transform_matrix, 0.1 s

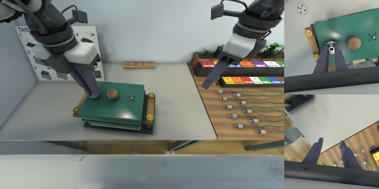R 401 -249 1014, 0 0 -100, 77 -64 0, 52. L 359 175 1005, 0 0 -100, -16 -99 1, 16. Base. Head 0 55. Camera 142 0 1291, 57 0 -82, 0 -100 0
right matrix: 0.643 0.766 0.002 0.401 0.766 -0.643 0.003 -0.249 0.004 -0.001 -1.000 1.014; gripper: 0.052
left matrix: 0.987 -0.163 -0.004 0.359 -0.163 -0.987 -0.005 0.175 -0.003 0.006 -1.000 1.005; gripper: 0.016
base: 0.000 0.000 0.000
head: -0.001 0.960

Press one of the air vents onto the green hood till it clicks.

left matrix: 0.988 -0.154 -0.004 0.360 -0.154 -0.988 -0.005 0.175 -0.003 0.005 -1.000 0.997; gripper: 0.000
